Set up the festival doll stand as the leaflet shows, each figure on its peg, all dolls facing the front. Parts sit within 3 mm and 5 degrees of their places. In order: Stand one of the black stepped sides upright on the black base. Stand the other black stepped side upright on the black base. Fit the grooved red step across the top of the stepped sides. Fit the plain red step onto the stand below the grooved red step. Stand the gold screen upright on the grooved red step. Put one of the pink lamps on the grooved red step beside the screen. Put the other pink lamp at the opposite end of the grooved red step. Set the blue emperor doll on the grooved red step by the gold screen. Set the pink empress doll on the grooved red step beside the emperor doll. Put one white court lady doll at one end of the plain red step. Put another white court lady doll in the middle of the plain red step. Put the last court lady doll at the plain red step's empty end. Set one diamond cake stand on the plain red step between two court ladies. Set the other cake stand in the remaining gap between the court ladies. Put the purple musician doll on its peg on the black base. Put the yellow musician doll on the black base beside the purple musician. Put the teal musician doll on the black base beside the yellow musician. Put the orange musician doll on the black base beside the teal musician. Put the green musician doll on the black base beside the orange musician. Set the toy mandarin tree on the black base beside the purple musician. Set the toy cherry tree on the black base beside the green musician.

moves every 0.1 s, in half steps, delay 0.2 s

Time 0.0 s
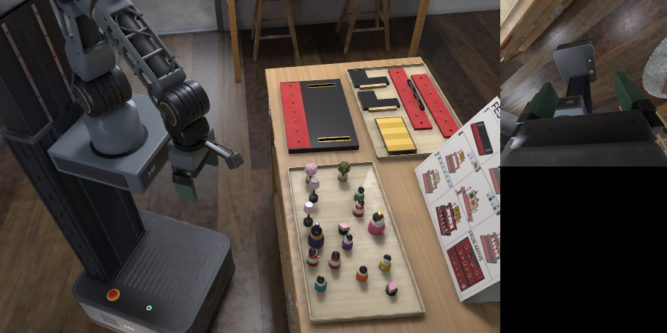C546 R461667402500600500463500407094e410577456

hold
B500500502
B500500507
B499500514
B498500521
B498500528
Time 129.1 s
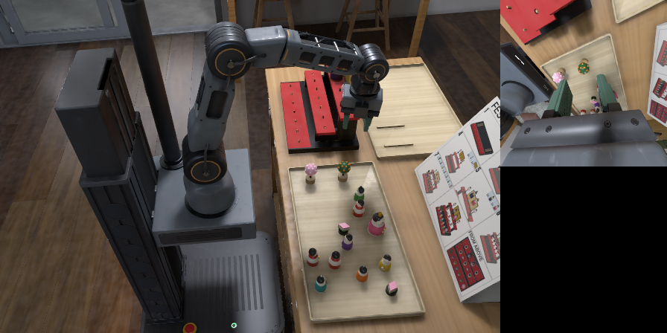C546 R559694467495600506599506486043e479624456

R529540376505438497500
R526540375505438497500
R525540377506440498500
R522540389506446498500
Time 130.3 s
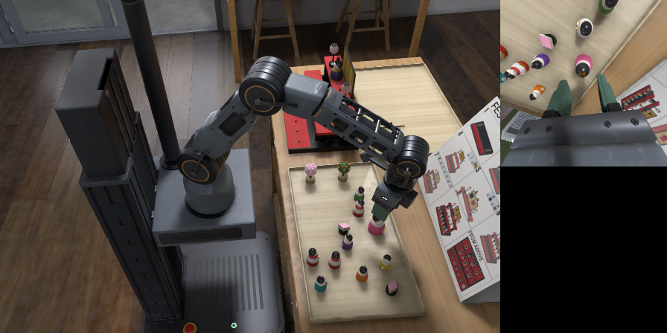C546 R569715415491599509571500570043e499635437

hold
R500504500497496497500
R498510501494494493500
R496522501491490490500
R496536501488488487500
R499544502491492490500
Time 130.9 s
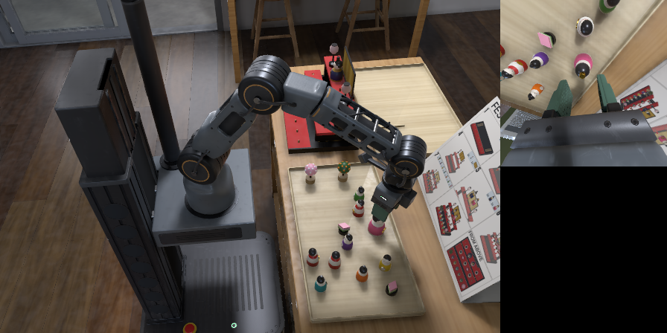C546 R569716415494600506570500571043e498634438

R499542502497496497500
R500532500
R500518500500500500478
hold
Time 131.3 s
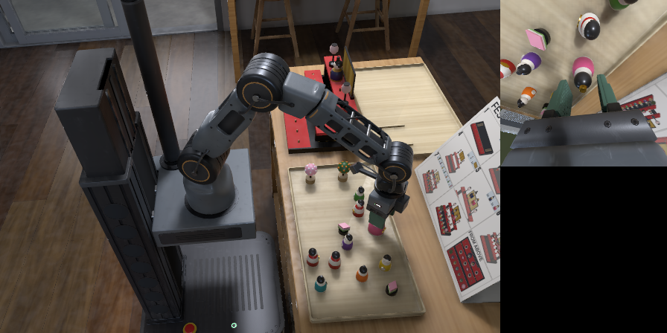C546 R568725415500600500565500576043e498634439

R500502500
hold
hold
hold
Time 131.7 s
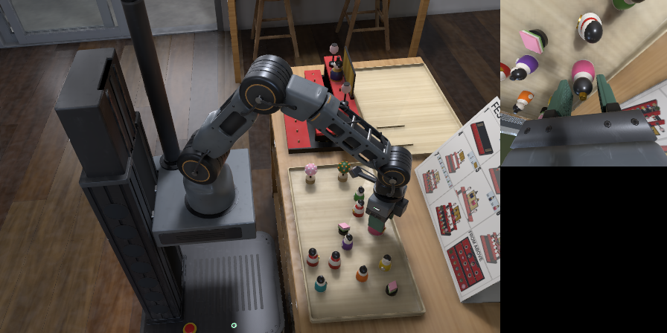C546 R568727415500600500565500576033e499634438

R500496500
R500480500
R499462502500502500493
R498450515500508500504
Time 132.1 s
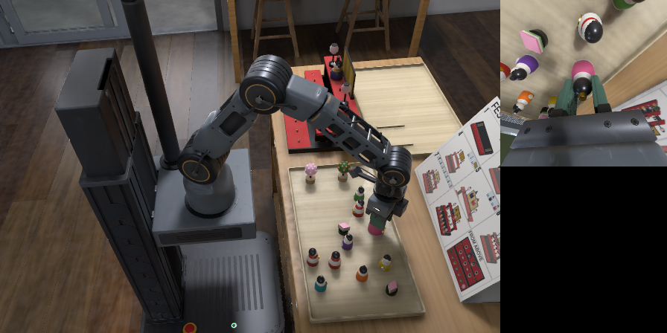C546 R568726415500600500565500576026e498634438

R496444530500516500500
R486446556500530500500
R472452580500544500500
R458462596500554500500
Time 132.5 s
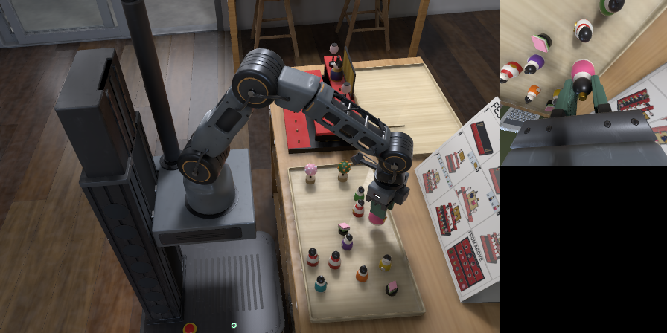C546 R568717418500600500570500571026e494631441

R447470603500562500500
R439476605500564500500
R435478605502566501500
R433480605502566501500
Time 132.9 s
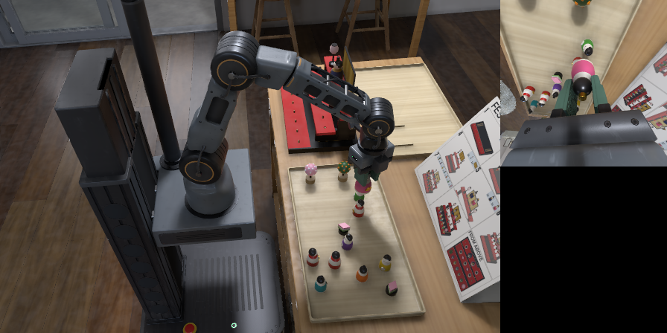C546 R557707441501600499594500533026e478623451

R433480605500566500500
R436482608500566500500
R441482611502566501500
R454482614502566501500
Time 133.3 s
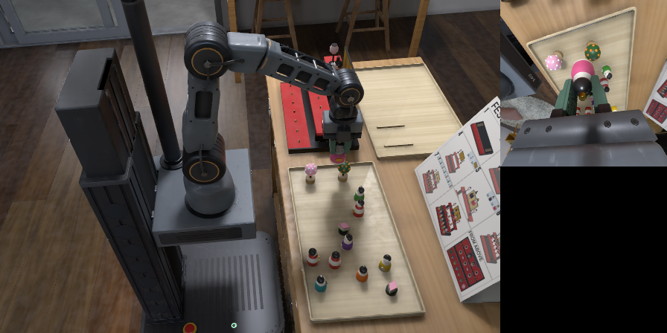C546 R542703465501600499599499483026e463621454

R468482618502566499500
R487482622502566499500
R509484624502566501500
R532484620501566502500
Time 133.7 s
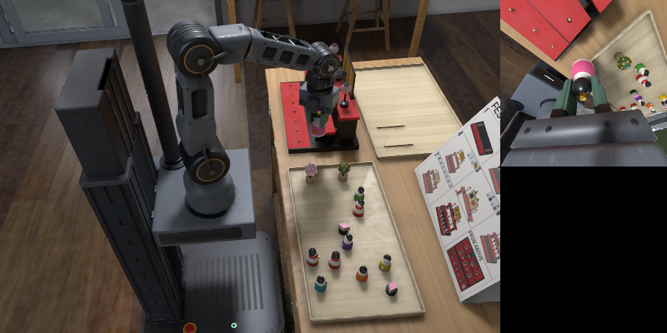C546 R534699487501600499582499442026e461620454

R551486613500566500500
R567488602502564499500
R574490590502560499500
R567494571502550499500
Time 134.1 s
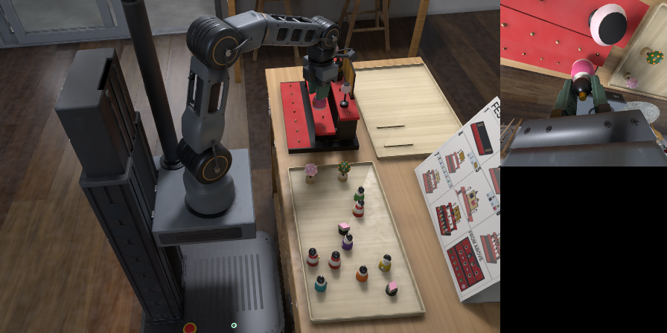C546 R539695512500600499544499410026e473623465

R553496552501538498500
R534498528501522498500
R518502512500510500500
R507502504500504500500
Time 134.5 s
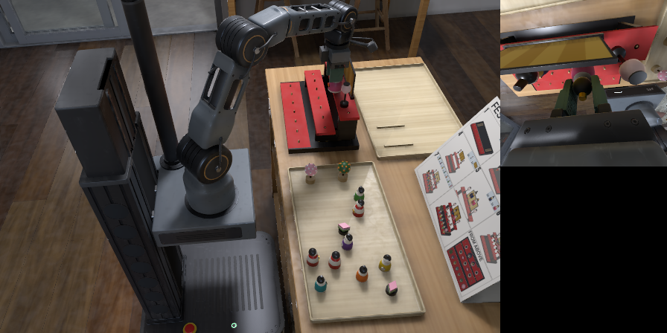C546 R553693528500600500507500400026e487631477

hold
hold
hold
hold
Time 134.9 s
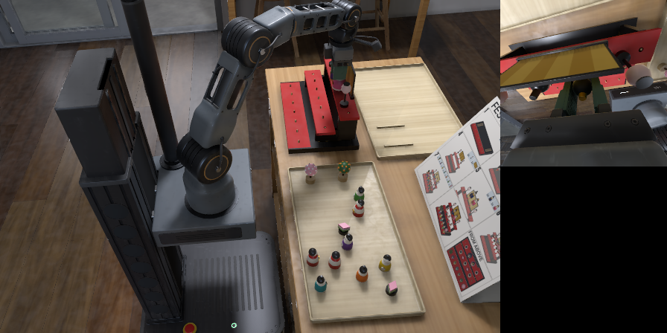C546 R555694530500600500502500400026e489632478

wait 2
R502500499
R504502499502500499500
R504504499
R504504499
R504506499
R502506499
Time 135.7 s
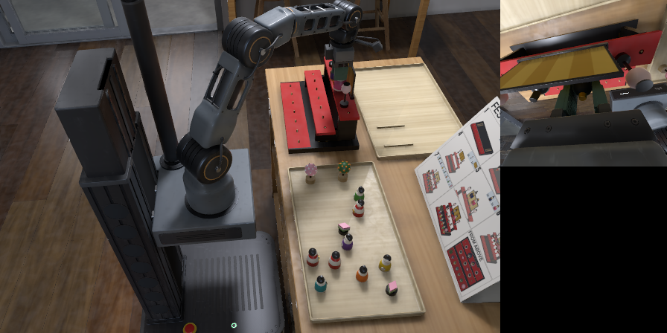C546 R556694530500600501502501400026e489632478

R500508500
R500508500
R500508500
R500506500
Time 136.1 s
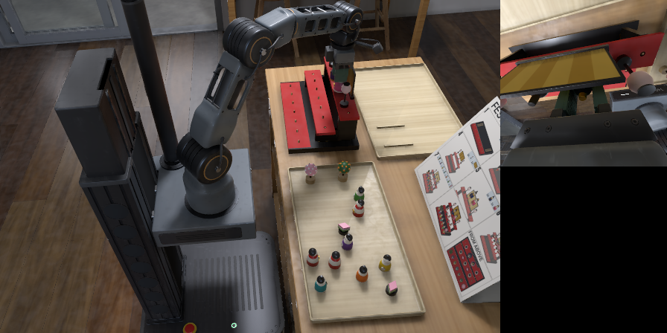C546 R556696530500600501502501400026e490633479

R500508500
R500508500
R500506500
hold
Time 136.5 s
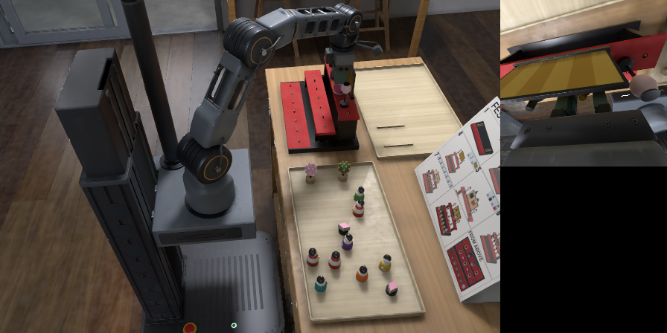C546 R556697530500600501502501400026e490633479

hold
R500500500
hold
hold
hold
R500500500500500500510
R500500500500500500508
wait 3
